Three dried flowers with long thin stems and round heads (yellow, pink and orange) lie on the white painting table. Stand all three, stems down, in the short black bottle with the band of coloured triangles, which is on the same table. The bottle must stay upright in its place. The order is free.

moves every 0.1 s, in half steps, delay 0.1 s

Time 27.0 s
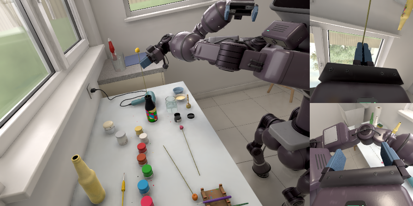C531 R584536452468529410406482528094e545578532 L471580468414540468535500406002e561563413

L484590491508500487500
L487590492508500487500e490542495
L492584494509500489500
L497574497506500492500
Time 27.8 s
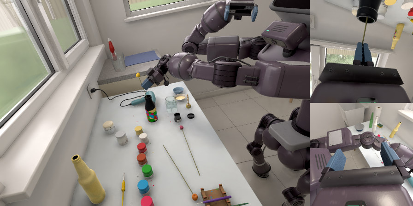C531 R584536452468529410406482528094e545578532 L468606466419552471535503407002e558576411

hold
hold
hold
hold
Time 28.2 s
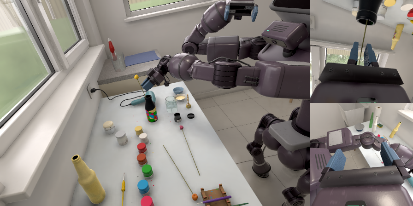C531 R584536452468529410406483528094e545578532 L468606467419552471535503407018e557577411

hold
hold
L513496502
L529490498
L553486482508494497500e491470450
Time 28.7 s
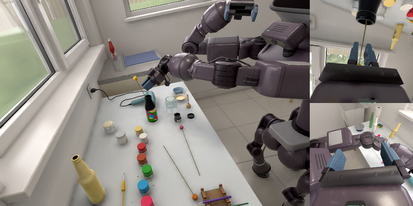C531 R584536452468529410406483528094e545578532 L470606467419552471535503406018e557576410

L567490460515488495500
L566496446523482492500
L555502439528478488500
L546508431530476488500
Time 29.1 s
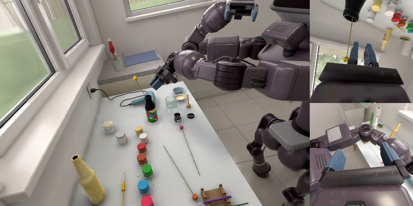C531 R584536452468529410406482528094e545578532 L482604459423557471543512411018e556571397

L543512422532476487532e497504410
L540514414532474489500
L538514409532474489500
L539518404530476490500e514520392
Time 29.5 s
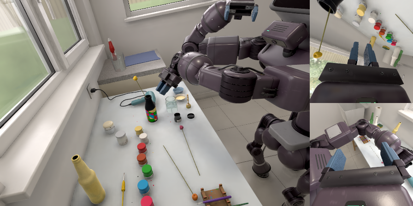C531 R584536452468529410406482528094e545578532 L491606444433569473558527423025e555572379

L536520397530476488500e521518387
L536522395530476488500e527520387
L535524393532476487500e535526386
L531526392530476490500e543526390
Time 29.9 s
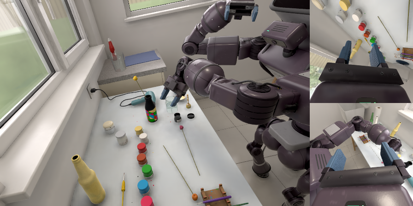C531 R584536452468529410406482528094e544578532 L498610424442579478572536440050e559576357

L531524392530476490500e550524394
L529528395530476490500e556522398
L525530394530476490500e561522401
L523530395530478490500e566520408
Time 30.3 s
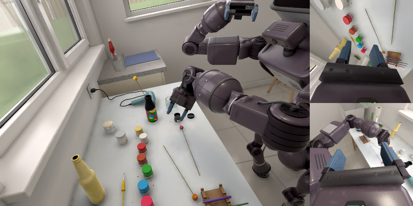C531 R584536452468529410406483528094e545578532 L505616403450586487582542462050e568581336

L523528395530478490500e571516412
L522528397530476490500e575512422
L519532402530476490500e573510430
L516532410530476490500
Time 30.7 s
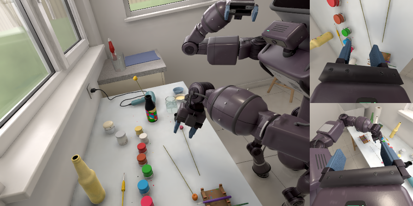C531 R584536452468529410406482528094e545578532 L509621382458591499590542484050e582584318

L513532415530478490500
L511530422530478490500
L509530429532476489500
L507532440532476489500
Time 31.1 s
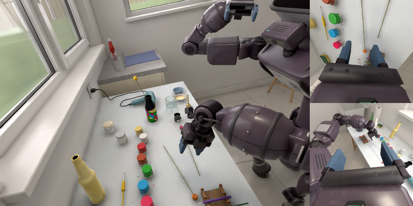C531 R584536451468529410406482528094e545578532 L512628365463592512593536507050e596586307

L503532448530476490500
L501532460526480491500
L498530471523482492500
L495528485517488494500
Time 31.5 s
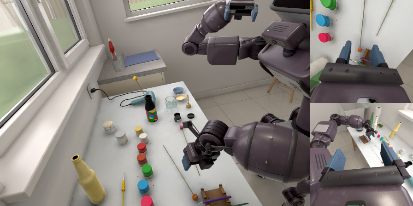C531 R584536452468529410406482528094e545578532 L513635355467591526592525530050e604589302

L494524494509494497500
L496516499504498499500
Le500494500
hold
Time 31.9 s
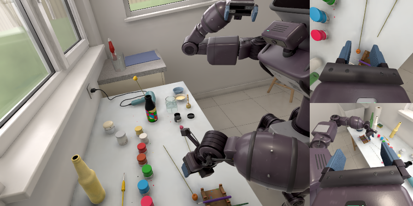C531 R584536451468529410406483528094e545578532 L512638354467590530591522534050e604590302

L500498500
hold
L498506501500500500466
L495516504
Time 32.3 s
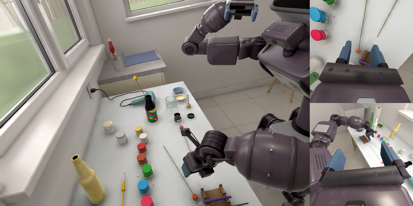C531 R584536451468529410406483528094e545578532 L512638354467590529591522534050e604589302

L489534510
L481556517
L476568521
L476570521
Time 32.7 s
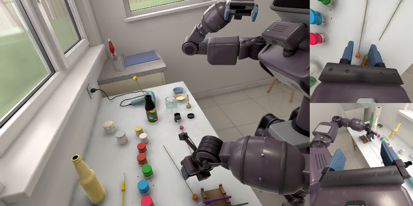C531 R584536452468529410406483528094e545578532 L509646357467590529591522534033e602593304

L479562518
L482550517
L486538513
L492524507500498500500
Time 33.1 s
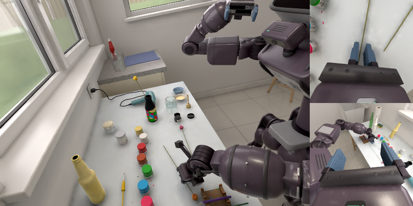C531 R584536452468529410406482528094e545578532 L505658360467590529592522534016e596600307

L495512504
L498502501
hold
hold
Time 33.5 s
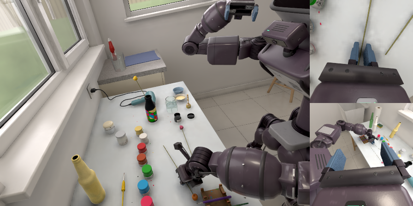C531 R584536452468529410406482528094e545578532 L504660361467590529591522535016e595602308

L499502503501500502484
hold
hold
hold
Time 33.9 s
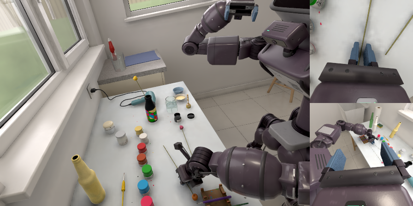C531 R584536451468529410406482528094e545578532 L505660361467590529591522535015e595602308

hold
hold
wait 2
L500486500
L501466502e499478498
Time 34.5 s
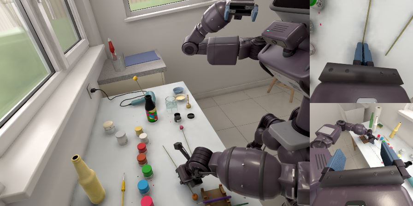C531 R584536452468529410406482528094e545578532 L504660361467590529591523535002e595602308

L499434509496502501500
L498412518492506503500
L495404527485514505500
L492406532478520510500
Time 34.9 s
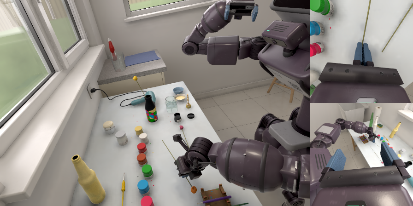C531 R584536452468529410406482528094e545578532 L504649363466590528591524533002e595597308

L490412537473522514500
L491418541471524514500e470462523
L490422544469524515500e467462526
L487422549469524515500e464464531
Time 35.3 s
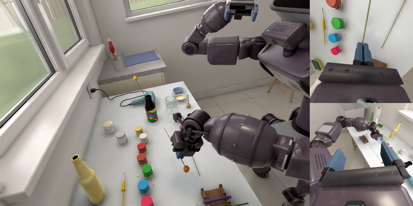C531 R584536451468529410406482528094e545578532 L502631370462591518592536514002e590590311

L487422553471524514500e460468537
L485420556471524514500e459466541
L485422560471524514500e457466547
L482424565471524514500e456464551
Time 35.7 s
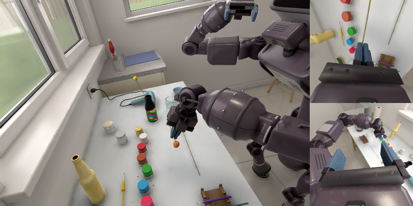C531 R584536451468529410406482528094e545578532 L499615380455589506589545490002e582583318

L481426568470524512500
L481426568471522514500
L480426572471524514500
L481428574471524514500
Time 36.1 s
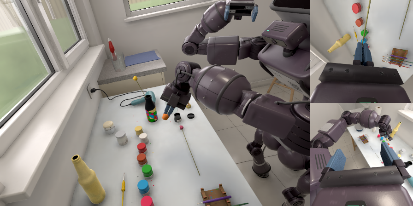C531 R584536451468529410406482528094e545578532 L495600393448585496581548466002e574576329

L480432577471524514500e466454569
L478434577471524514500
L478434577472524516500
L479438579471524514500
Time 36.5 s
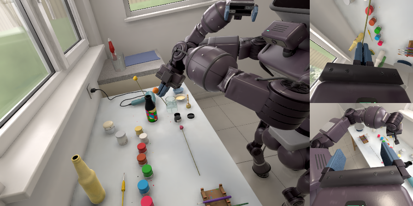C531 R584536451468529410406482528094e545578532 L491586409438578489569546444002e566567343

L477444580471524514500
L475446582471524514500e483462580
L475448581472524516500e489460578
L477450580472524516500e492462577
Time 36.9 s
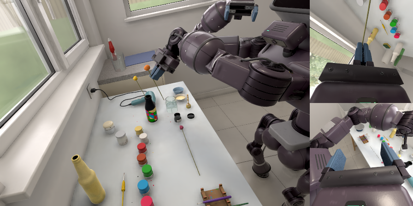C531 R584536452468529410406483528094e545578532 L486574425429569485554538425002e562560359

L477456580471524514500
L477462580471524514500
L473468577471524514500
L475470574472526516500
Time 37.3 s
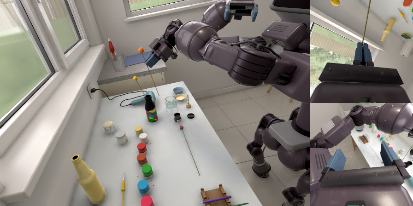C531 R584536452468529410406483528094e545578532 L481565441421559484537526411002e560554374

L475474574472526516500e502486567
L475482574471524514500e504492566
L473488575475520513500e504498573
L474496572480516511500e504506573
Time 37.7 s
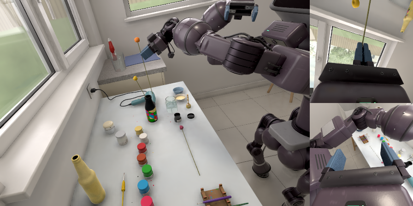C531 R584536451468529410406482528094e545578532 L476559456413547488519509402002e561552388

L479500556487510506500e504506562
L487504536495506504500
L493502517
hold
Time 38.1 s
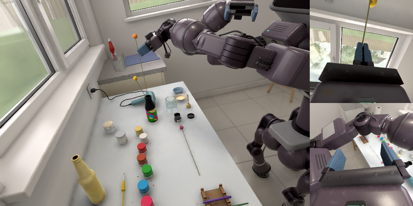C531 R584536452468529410406482528094e544578532 L472559467410542490511500401002e561553401

L501500502
hold
hold
hold
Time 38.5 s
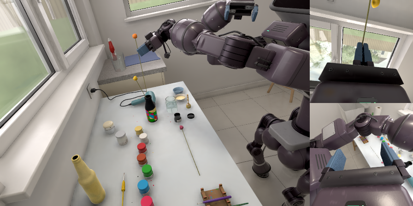C531 R584536452468529410406482528094e545578532 L472559468409541491510500401002e561553401

L500506500
L500514500
L500530500
L500542500
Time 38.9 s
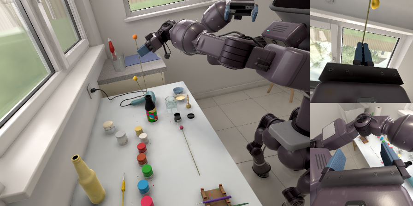C531 R584536452468529410406482528094e545578532 L472561468410542491510500401002e561555401

L499552498
L499558498
L497570499499500498500e491524492
L494582502499500496500
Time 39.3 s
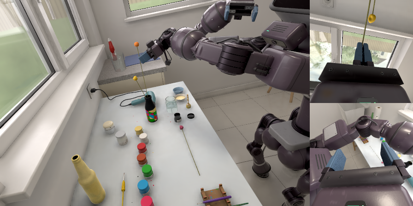C531 R584536452468529410406482528094e544578532 L472570468409541491510500401002e559558399

L489586506496500493500
L484590508494500489500
L484590510493500486500
L487588506493500486500e496542527
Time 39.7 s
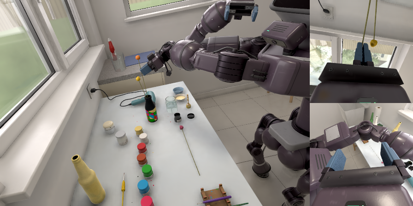C531 R584536451468529410406483528094e545578532 L469589469412546489510497401002e557569402

L495580504494500487500e498534520
L498566501496500493500e497528510
L502548499
L499528498499500498516
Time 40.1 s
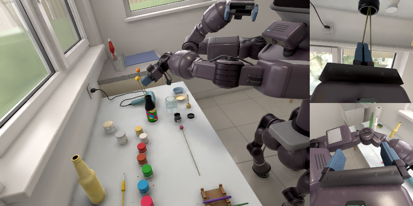C531 R584536452468529410406482528094e545578532 L468603470415552488510492401002e556574405

hold
L503500501
hold
hold
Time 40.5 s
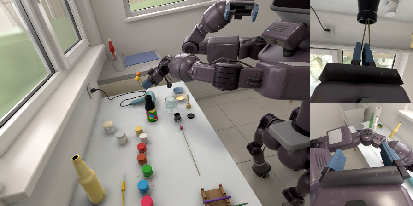C531 R584536452468529410406482528094e545578532 L468606470416552487510492401018e556575404

hold
hold
hold
hold
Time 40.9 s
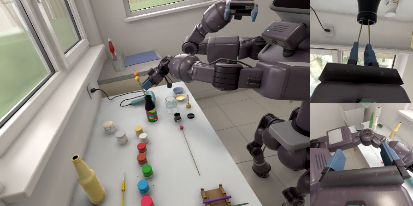C531 R584536452468529410406482528094e545578532 L468606470416553487510492401018e556575404

hold
hold
hold
L515496501
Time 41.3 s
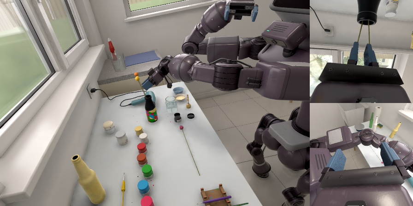C531 R584536452468529410406482528094e545578532 L468606470416553487510492401018e556575404

L532492500499500498500
L558486497494506494500
L573488492487512487500e499466454
L572496488481518481500e501466453
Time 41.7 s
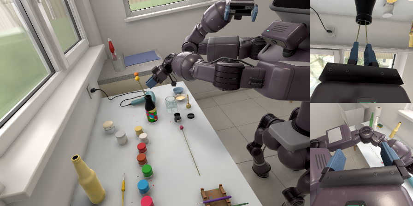C531 R584536452468529410406482528094e545578532 L476605469417554488507489401018e556573400

L558504484480522477500e501474460
L549510483476524474500
L545512478476524474532
L547514476476526474500
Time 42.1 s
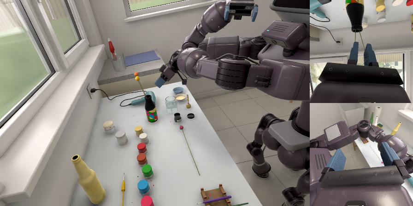C531 R584536451468529410406483528094e545578532 L488605466425565491489475404018e556567391

L545518472476524474500
L542520469476524474500
L540522469476524474500
L539524466476524474500e504490469
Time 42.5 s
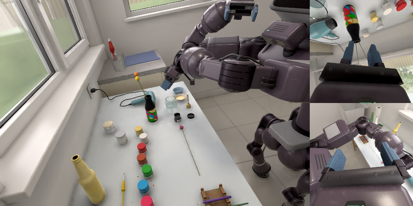C531 R584536452468529410406483528094e545578532 L498609460437577492466462414050e556566383

L539526466476524474500
L536526464477524476500
L534528463477524476500
L531532460477524476500
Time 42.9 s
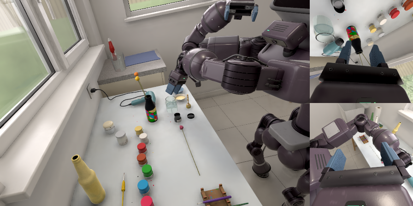C531 R584536452468529410406483528094e545578532 L505614454448584489448458426050e557565378

L531532460476524474500
L529532461476524474500
L527532461476524474500
L523532462477524476500e501502489
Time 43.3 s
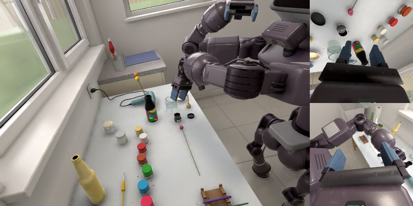C531 R584536452468529410406482528094e545578532 L511620446461590482429458444050e557566373

L521532463477524476500e501502489
L519532464477524476500e500506494
L517534464476524474500e499510496
L512534468477522476500
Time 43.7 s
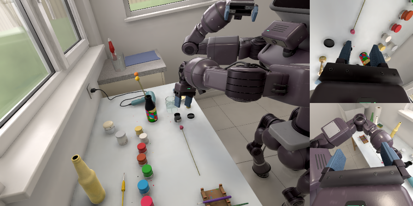C531 R584536452468529410406483528094e545578532 L515627438472592473414464463050e557567371

L511534471477522476500
L507534472480522477500
L505532473483520481500
L503528478487512487500
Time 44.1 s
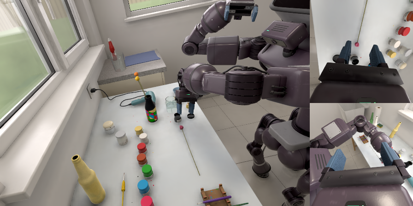C531 R584536452468529410406482528094e545578532 L517634432483591463405475482050e556570371

L499524485491506492500
L497516492
hold
hold
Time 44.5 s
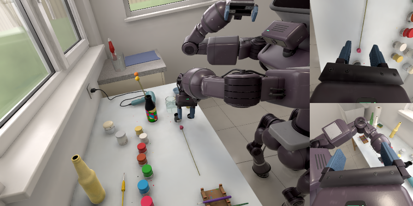C531 R584536452468529410406483528094e545578532 L517638429485590459403479488050e556572372

hold
hold
L498510494500500500466
L496524489
L490546478
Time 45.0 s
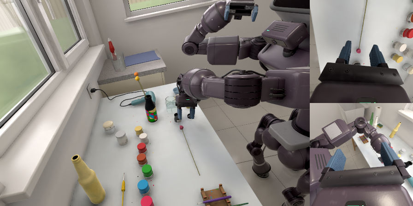C531 R584536452468529410406482528094e545578532 L517639429485590459403478488050e556573372

L486562473503502501500e499528484
L486570467e499530484
L488566470
L489556474
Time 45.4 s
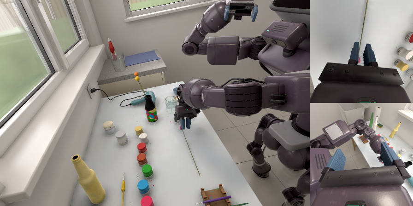C531 R584536452468529410406482528094e545578532 L514651423485590460403478488016e556578369

L491546480
L495530485
L497518492
hold
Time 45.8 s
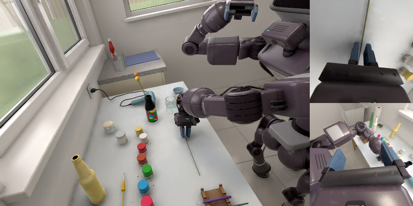C531 R584536451468529410406482528094e545578532 L513659419485590460403478488016e556584367

hold
L500500500
L500500500500500500484
hold
hold
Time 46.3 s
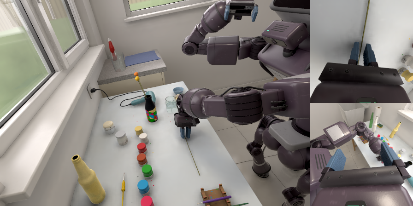C531 R584536452468529410406483528094e545578532 L513660419485590460403478488016e556584367

hold
hold
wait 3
L500486500
L498466501
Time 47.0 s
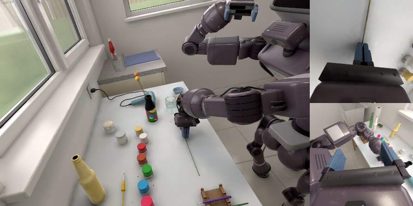C531 R584536452468529410406482528094e545578532 L513660419485590460403478488002e556584367

L495434504503498503500
L494410508506496504500e508448487
L492396513516492509500e512440481
L488394519524488513500e514446474
